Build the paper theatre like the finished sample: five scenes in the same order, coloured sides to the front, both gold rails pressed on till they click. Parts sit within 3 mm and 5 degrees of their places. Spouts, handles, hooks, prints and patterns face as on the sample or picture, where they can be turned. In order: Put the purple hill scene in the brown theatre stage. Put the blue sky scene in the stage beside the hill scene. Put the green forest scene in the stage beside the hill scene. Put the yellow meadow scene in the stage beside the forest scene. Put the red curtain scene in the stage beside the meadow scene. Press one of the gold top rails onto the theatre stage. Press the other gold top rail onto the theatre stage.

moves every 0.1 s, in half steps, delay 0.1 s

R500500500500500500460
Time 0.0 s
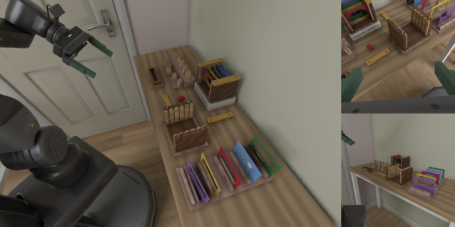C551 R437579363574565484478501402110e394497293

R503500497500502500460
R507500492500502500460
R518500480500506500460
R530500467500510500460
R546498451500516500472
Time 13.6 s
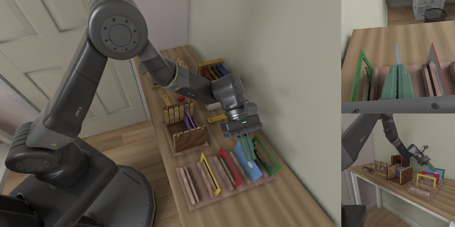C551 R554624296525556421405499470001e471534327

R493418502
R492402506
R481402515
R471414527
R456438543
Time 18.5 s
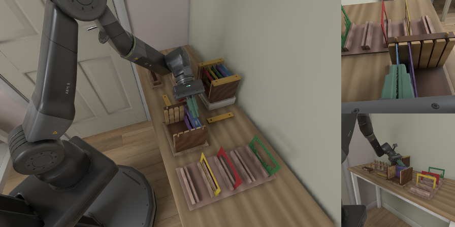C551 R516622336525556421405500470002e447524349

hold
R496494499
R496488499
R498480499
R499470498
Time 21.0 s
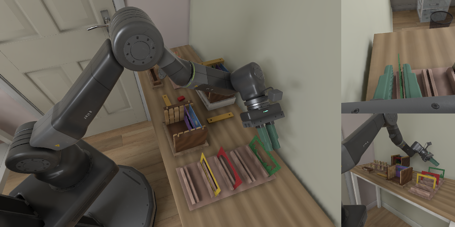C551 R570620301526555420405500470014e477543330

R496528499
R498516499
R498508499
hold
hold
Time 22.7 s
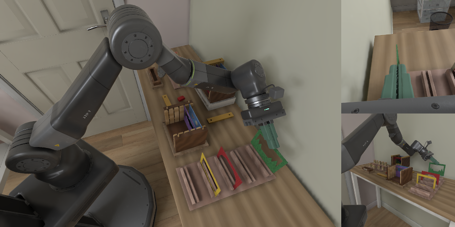C551 R570614301526554420405500470001e476541329

R459414517
R442438529
R423462536
R409482542
R404494545
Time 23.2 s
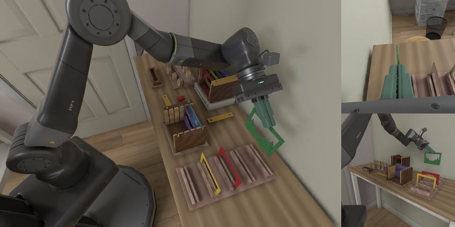C551 R557594307526554420405501469001e462527330

R400498548
R399500547
R399500547
R399500547
R401498546
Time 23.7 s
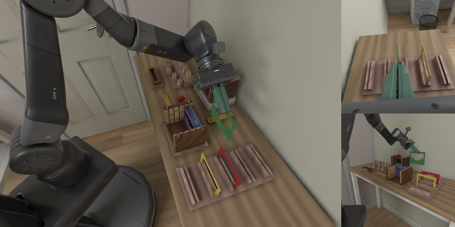C551 R531594320526554420405501469001e445516333

R406498543
R421500535
R438502528
R457502519
R474500511
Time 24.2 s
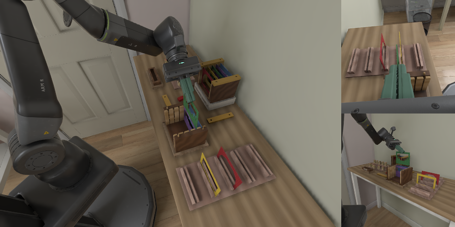C551 R508594331526554420405501469001e431510336

R488500505
hold
R498500499
hold
hold
R498502499
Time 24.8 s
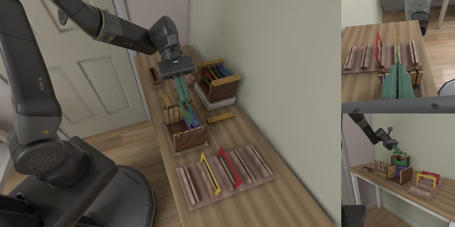C551 R505594333526554420405500470001e430510336

R498510499500502500500
R498516499
R499520498
R499520498
R498518499
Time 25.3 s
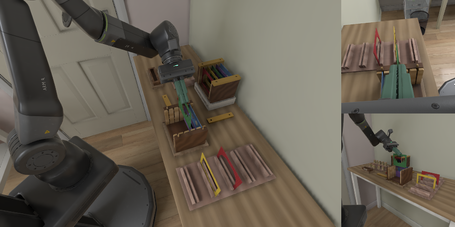C551 R505599333525554420404500470001e432511338

R498520499
R496526499
R499534498
R498544499
R498550499
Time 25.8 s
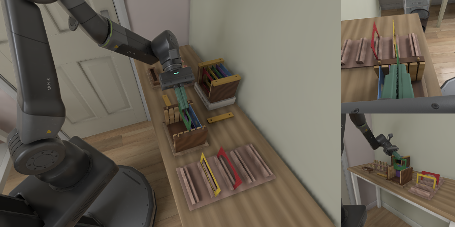C551 R505606333525554420404500470001e434513340

R498550499
R499546498
R499540498
R498530499
R498520499
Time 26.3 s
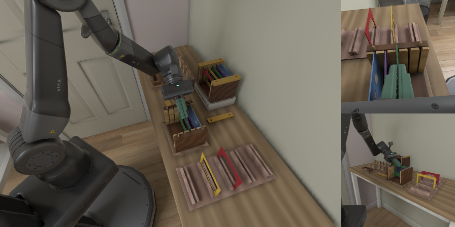C551 R505619333525554420404500470001e440519346

R498514499
R498508499
R498502499
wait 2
R498500499500500500514
hold
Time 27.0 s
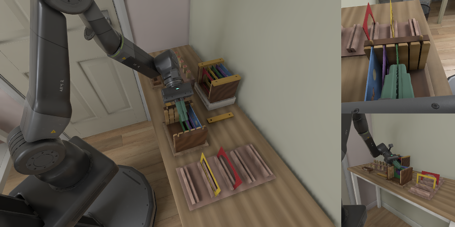C551 R505622333525554420404500470001e441520347

hold
hold
R498496499
R499488498
R499478498
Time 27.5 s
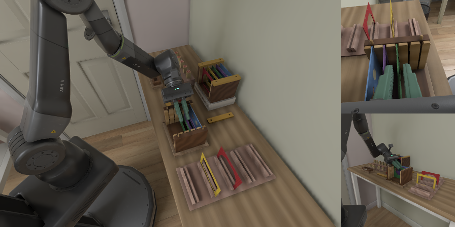C551 R505621333525554420404500470014e441520347

R498468499
R497462497
R500468494
R505478485
R511488468502500501500
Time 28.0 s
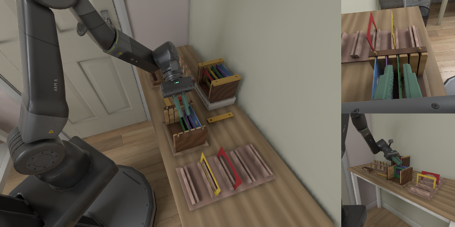C551 R505614332525554420405500470014e438517344

R518494447
R524498426502500501500
R530500411504500501500
R536500400
R537500396504498501500
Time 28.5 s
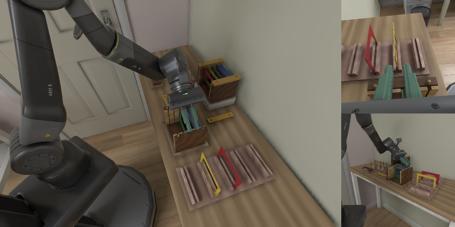C551 R512613314524557421404500471014e441514334

R536500400504498501500
R531500407504500501500
R526502426
R518506445
R510516467501498498500
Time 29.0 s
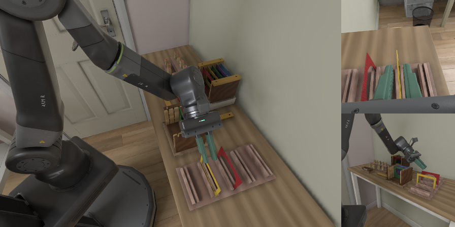C551 R521614289524559423405500470014e446513321

R505526483
R502534494500500500500
R500540500
R498536501
R496528499
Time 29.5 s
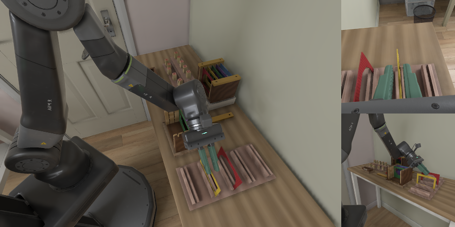C551 R523623286524560423405500470014e452516320

R496518499
R498510499
hold
hold
R498498499500500500485
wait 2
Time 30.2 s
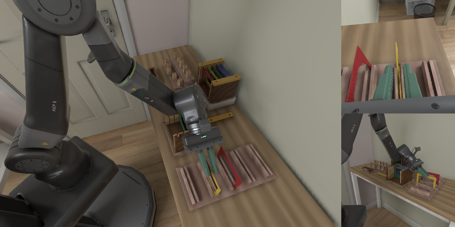C551 R523626286524560423405500470014e455519321

hold
hold
R498494501
R498486501
R496466499
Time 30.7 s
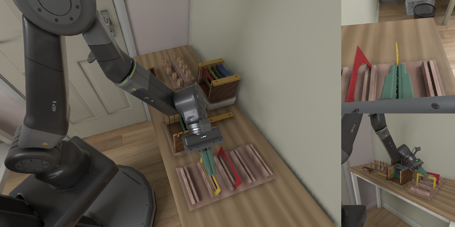C551 R523626286524560423405500470001e455519321

R496442499
R498420499
R498402499
R495400503
R491414508
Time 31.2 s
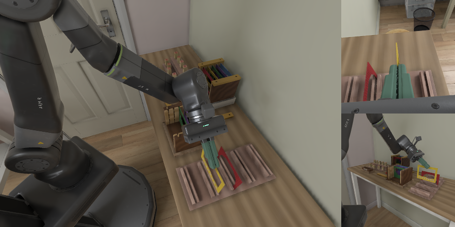C551 R523609286524560424405500470001e444511318

R487438523
R478464539
R468482559
R459494577
R453498590
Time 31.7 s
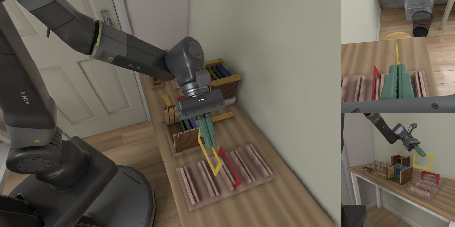C551 R518595294524560424405500470001e433506318

R449500597
R448500599
R450500594
R458500579
R467500563
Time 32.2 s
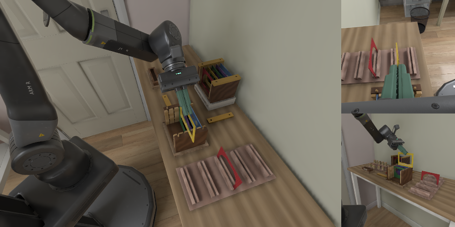C551 R505594320524559423405500470001e427506328

R475500543
R485500523
R493500508
R498500501
R498500499
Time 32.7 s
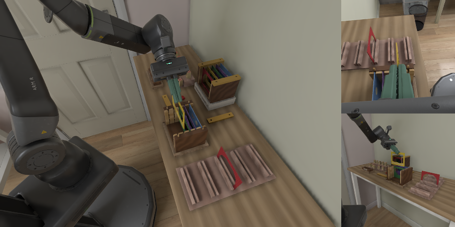C551 R500594331524559423405500470001e425507332

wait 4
R499500498501500498500
hold
hold
hold
R498504499
R498512499
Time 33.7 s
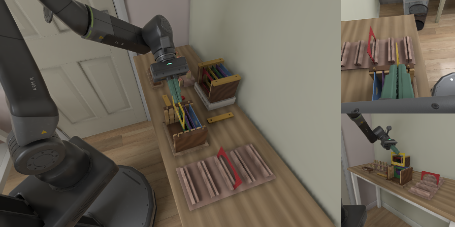C551 R500595331525560423405501470001e425507332

R498518499
R498520499
R498520499
R498518499
R498522499
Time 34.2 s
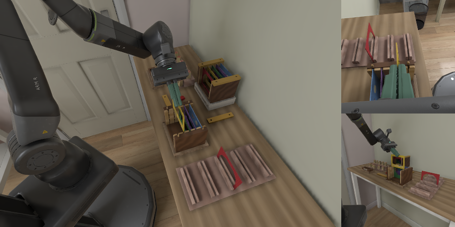C551 R500600331525559423405501470001e427508334

R499530498
R499540498
R498546499
R498550499
R498550499
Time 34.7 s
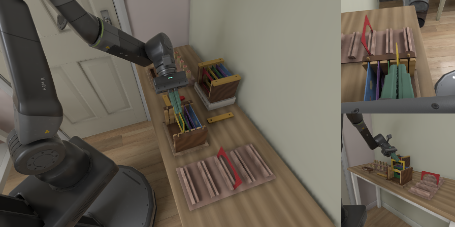C551 R500609331525559423405500470001e431511338

R498544499
R498536499
R498526499
R499518498
R499510498
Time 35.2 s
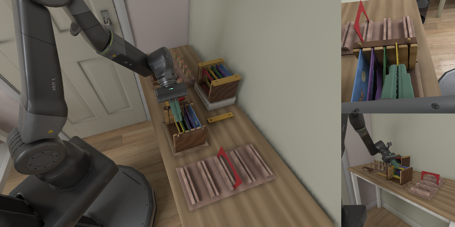C551 R500621331525559423405501470001e437516344

R498506499
hold
hold
R498500499500500500514
hold
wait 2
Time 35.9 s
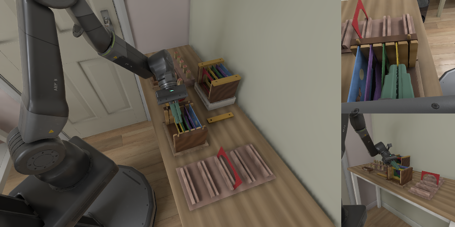C551 R500622331524559423405500470001e438517344

hold
R499498498
R499496498
R498488499
R498480499
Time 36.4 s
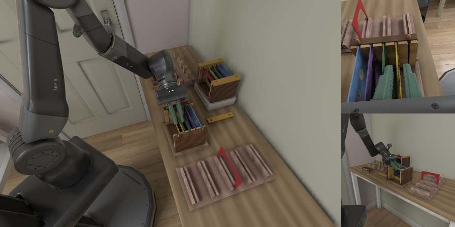C551 R500622331524559423405500470014e438517344

R499468498
R499462498
R496466499
R498474499
R502486494
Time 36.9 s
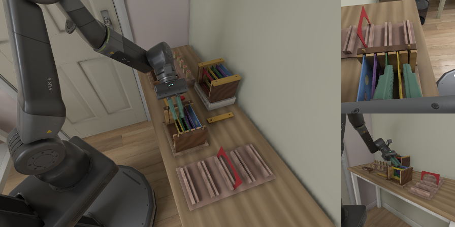C551 R500615331525560424405500470014e434513341

R507496490
R519498478
R531498465
R546498451
R555500439
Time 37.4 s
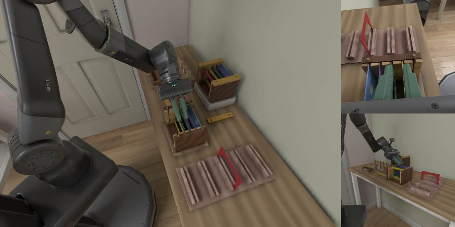C551 R504613326524559423405500470014e436513338

R562500431
R567498428498500499500
R569498428
R567498428
R564498431
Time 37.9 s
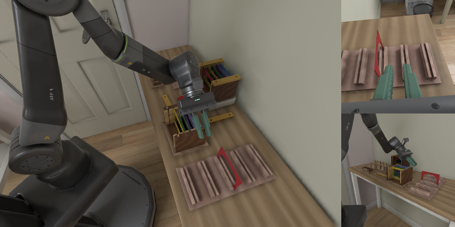C551 R522613308524559423404500471014e446516330

R560498436499498498500
R549502448
R535504460
R521512477
R510526488
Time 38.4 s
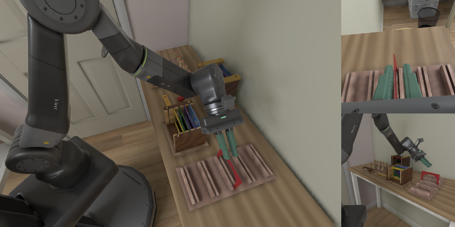C551 R537614292525559423405500470014e457520322

R504534495
R499538498
R498536499
R498530501
R498520501
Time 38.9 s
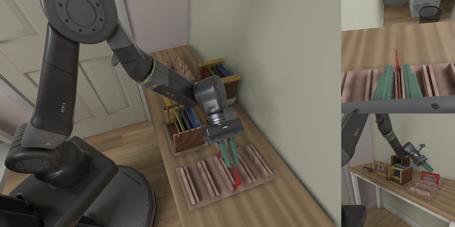C551 R538623291525558423405500470014e461524323

R498508499
R496502499
hold
hold
hold
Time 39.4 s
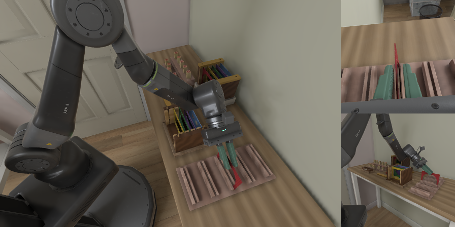C551 R538626291525558423405500470014e463526324

hold
R498498499500500500485
hold
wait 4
R498496499
R498490499
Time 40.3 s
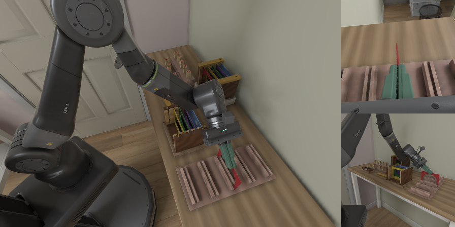C551 R538626291525558423405500470001e463526324

R498480499
R498458499
R496432501
R493410504
R487398509
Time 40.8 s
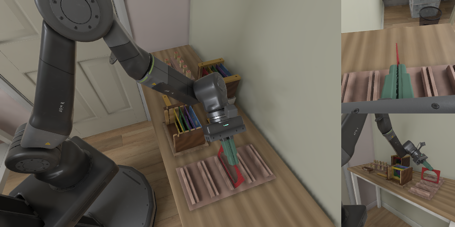C551 R538617291525559423405500470001e458521322

R475406520
R462424531
R445450544
R432472555
R425488563
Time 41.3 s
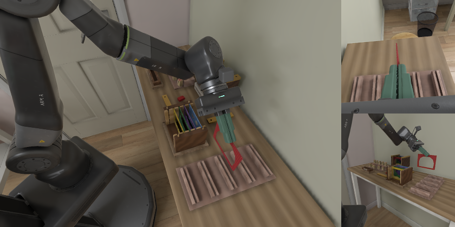C551 R530596298525559423405500469001e443511322

R420496568
R417500569
R417500569
R422500567
R428500560
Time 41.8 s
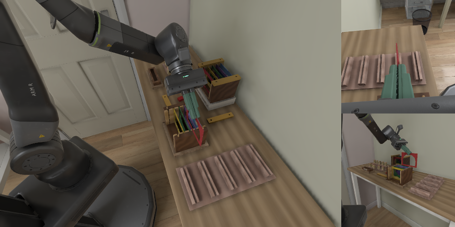C551 R509594316525558423405501469001e429507327

R440500549
R454502536
R472502523499502502500
R484502512
hold
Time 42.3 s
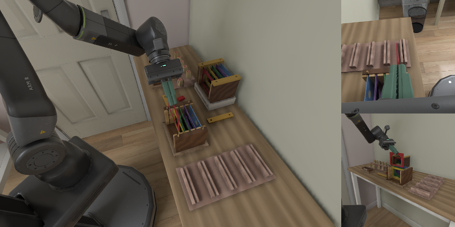C551 R495594329524558422405500470001e422505331

hold
hold
R498506499
R498512499
R500518500
R500520500
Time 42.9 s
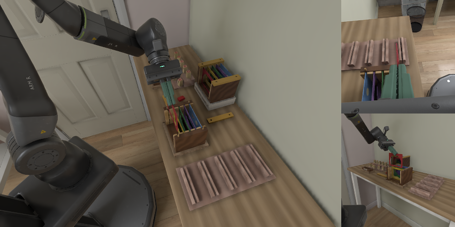C551 R494597329524558422405500470001e424506332

R498520499
R498518499
R499522498
R499530498
R498538499
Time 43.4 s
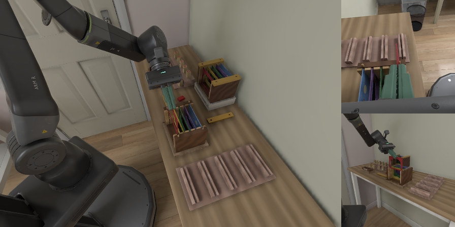C551 R495603329524558422405500470001e426508335

R498546499
R500550500
R498550499
R498544499
R498536499
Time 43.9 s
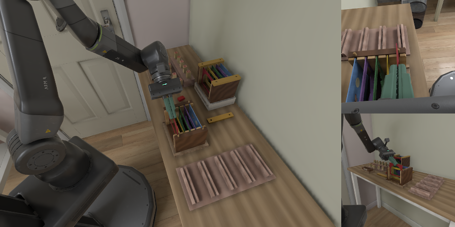C551 R495615329524558422405500470001e432512340

R499526498
R499520498
R498512499
R498506499
hold
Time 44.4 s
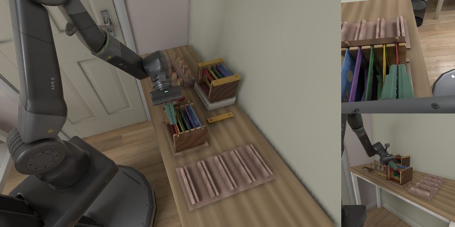C551 R495622329524558422405500470001e435515344

hold
R498500499501500498514
hold
hold
hold
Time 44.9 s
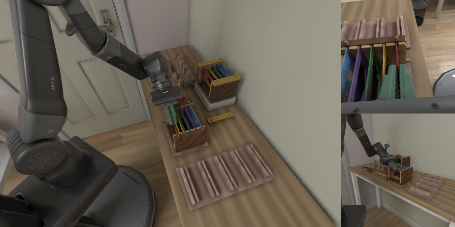C551 R495622329525558423405500470014e435515344

R499498498
hold
R498492499
R498484499
R498472499
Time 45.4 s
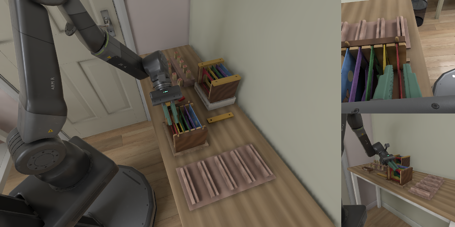C551 R495621329525558422405500470014e435515344

R499460498
R498460499
R502468501502504501500
R511480505508512502500
R521494508513522504500
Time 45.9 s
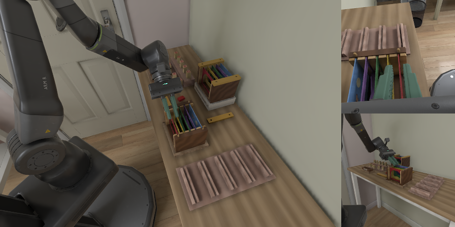C551 R495613330523560423404500472014e431511340

R529502515520534504500
R540504520524544503500
R551504525531550501500
R556506529534556497500
R557504531535558494500
